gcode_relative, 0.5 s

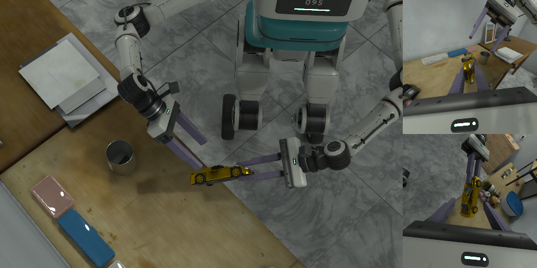R 561 -299 276, 35 67 -66, 92 -10 39, 89. L 593 -178 234, 6 -92 -39, -96 -17 24, 28. Camera 1215 -263 1732, -44 -2 -90, -5 100 0

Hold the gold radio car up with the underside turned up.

T1 G91 G1 X1.6 Y23.3 Z1.1 A-8.8 B0.7 C-3.8 S44.4
T2 G91 G1 X0.1 Y0.0 Z0.3 A21.7 B-51.3 C-35.7 S0.0
